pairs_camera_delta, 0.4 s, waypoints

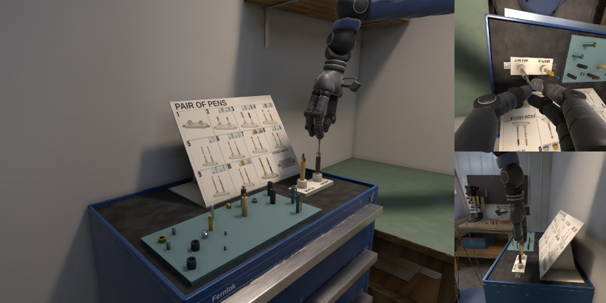R 273 -60 859, -20 97 13, -73 -6 -68, 0, tips 0 -9 176, 15 9 178, -15 6 176. Base. Camera 312, -2 -97 -23

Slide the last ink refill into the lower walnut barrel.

position x=+1 y=+23 z=+6 rotation rx=-0.1 ry=-0.4 rz=-0.1 thumb thumb_x=+0 thumb_y=+5 thumb_z=-2 index index_x=+0 index_y=-9 index_z=-4 middle middle_x=+0 middle_y=-2 middle_z=-1 | base forward=+0 left=+0 turn_left=+0.0
